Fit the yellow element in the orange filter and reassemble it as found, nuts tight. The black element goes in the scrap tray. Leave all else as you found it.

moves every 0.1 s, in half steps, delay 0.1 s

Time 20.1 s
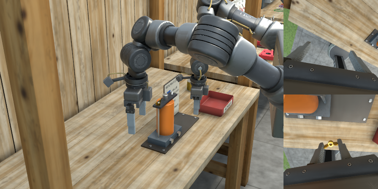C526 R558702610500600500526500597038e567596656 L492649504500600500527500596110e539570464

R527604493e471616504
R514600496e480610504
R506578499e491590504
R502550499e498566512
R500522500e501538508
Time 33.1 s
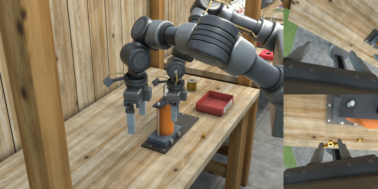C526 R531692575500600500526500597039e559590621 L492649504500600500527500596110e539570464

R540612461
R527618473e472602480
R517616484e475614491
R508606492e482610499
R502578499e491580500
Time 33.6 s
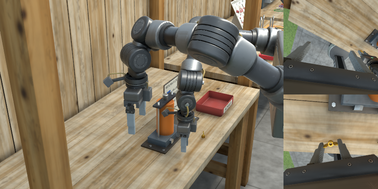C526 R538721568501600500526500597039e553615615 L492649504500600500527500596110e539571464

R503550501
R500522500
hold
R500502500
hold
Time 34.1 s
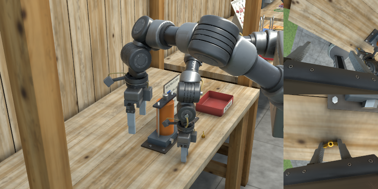C526 R538728568500600500526500597039e552621615 L492649504500600500527500596110e539571464

hold
R500502500500500500515
hold
hold
hold
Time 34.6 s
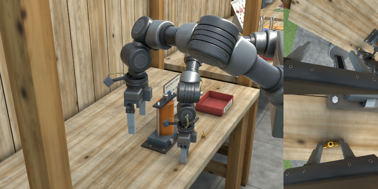C526 R538728568500600500526500597054e552621615 L492649504500600500527500596110e539571464

R500484500
R500456500500496500500
R500426500500486500540
R501398502500470500540
R499382503500458500531
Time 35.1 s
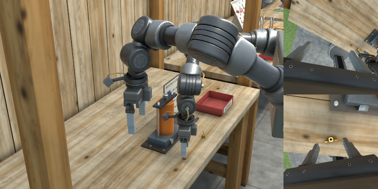C526 R538714568500600500515500599082e553610617 L492649504500600500527500596110e539571464

R499378503500454500500
R495380513500454500500e531396517
R488380527500450500500
R479392548499448498500
R470404567499448498500
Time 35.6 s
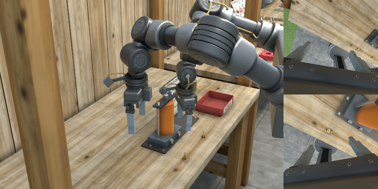C526 R535683574500600500471500596098e562584623 L492649504500600500527500596110e539571464

R462424584500450500500
R456440595500452500500
R453450599500454500500
R456456595500458500500
R462478584502458499500
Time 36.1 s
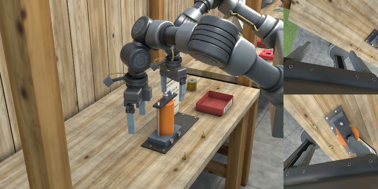C526 R525667598500600499434501575098e570573636 L492649504500600500527500596110e539571464

R470512567503456501500
R480550544501462502500e485532520
R489578520500476500500e473552518
R496592506500488500500
R500594500
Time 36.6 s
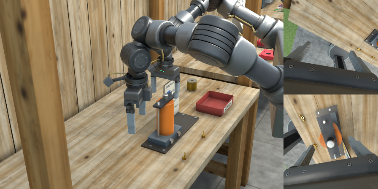C526 R520680608501600500416501555098e567582641 L492649504500600500527500596110e539571464

R501578497e474562511
R504554498e481550512
R502528499500500500467e491528508
R500510500
hold
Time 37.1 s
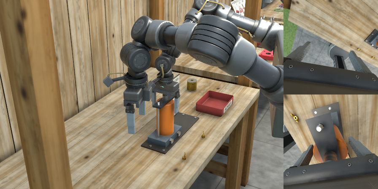C526 R520693608501600500416501554086e562592643 L492649504500600500527500596110e539571464

hold
hold
hold
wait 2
R500470500
R500438500
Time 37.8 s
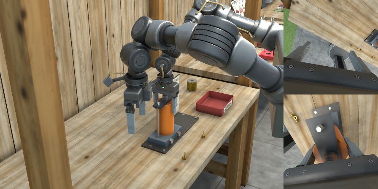C526 R520693608501600500416501554076e563591643 L492649504500600500527500596110e539571464

R500400500
R502376499
R502364499
R502366499
R501386497
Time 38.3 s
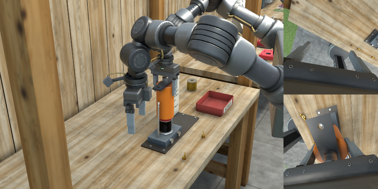C526 R520665608500600500416501554076e572574641 L492649504500600500527500596110e539571464

R506404493
R524444485
R546478471
R571514458
R585534450e503502518
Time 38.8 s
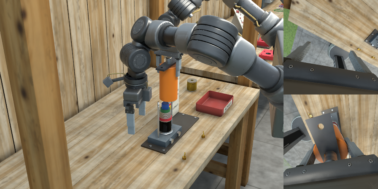C526 R527650603500600500416500554076e577566641 L492649504500600500527500596110e539571464

R592554445e494514511
R585566446e481524502
R572584454e468540492
R555598465e457554486
R535610480e452568484
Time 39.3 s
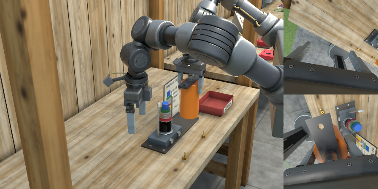C526 R547669590500600500416500554076e571575641 L492649504500600500527500596110e539571464

R518616490e451576482
R507612497
R504600500
R503570501
R501540502
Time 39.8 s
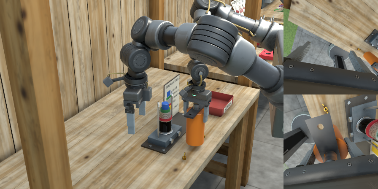C526 R551698588501600500416501554076e560595638 L492649504500600500527500596110e539571464

R500514500
R502502499
hold
hold
R500504500500500500522
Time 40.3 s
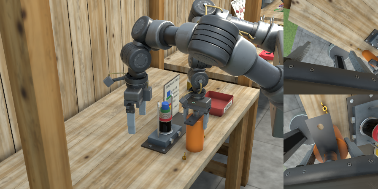C526 R551702588500600500416500554076e559596638 L492649504500600500527500596110e539571464

hold
hold
hold
R501496502
R501474502
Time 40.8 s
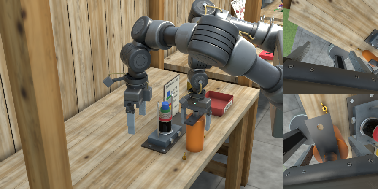C526 R551702588500600500416500554098e559597638 L492649504500600500527500596110e539571464

R500446500
R500418500e528434505
R500404500500502500480e536424508
R496410502500510500500e535434511
R490428507499518498500e529454511
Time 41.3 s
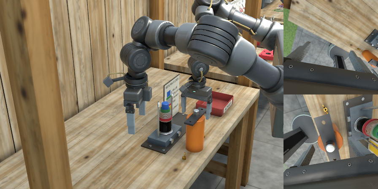C526 R550684588500600500417500556098e566581640 L492649504500600500527500596110e539571464

R471452519499524498500
R451472532500528500500
R429484544500534500500
R414486553500538500500
R411488556502538499500
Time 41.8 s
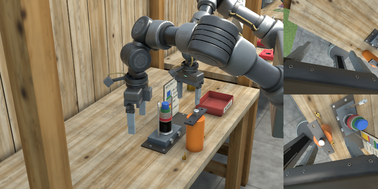C526 R539674596500600499434501575078e569579645 L492649504500600500527500596110e539571464

R416490552502538499500
R431504543500536500500
R450520530501532502500
R473536518501524502500
R490542507501514502500
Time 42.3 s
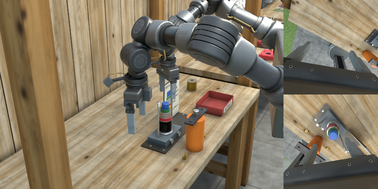C526 R521675607501600500460501592078e566585645 L492649504500600500527500596110e539571464

R498528501
R500510500
R502500499500500500500e500494496
R502500499
hold
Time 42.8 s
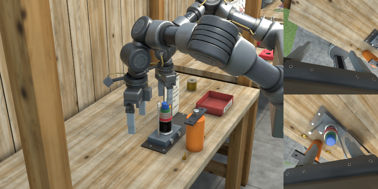C526 R520680608500600500464500593078e565587645 L492649504500600500527500596110e539570464

hold
R501530502
R503562501
R503584501
R500584500
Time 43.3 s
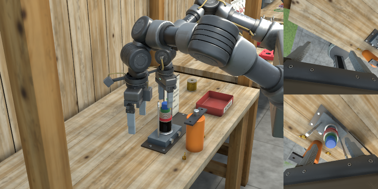C526 R521689608500600500464500593078e562594645 L492649504500600500527500596110e539571464

R500568500501500502500
R503548501
R502524499
hold
R500500500
